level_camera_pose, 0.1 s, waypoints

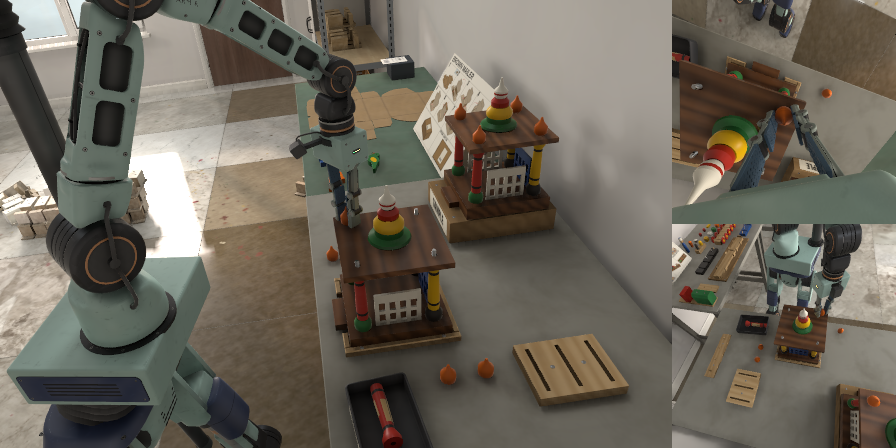R -34 555 867, 1 100 1, -64 0 77, 27. Base. Camera 765, -6 55 83, 99 10 0
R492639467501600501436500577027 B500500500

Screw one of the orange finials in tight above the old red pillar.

R491639466500600500527500596021
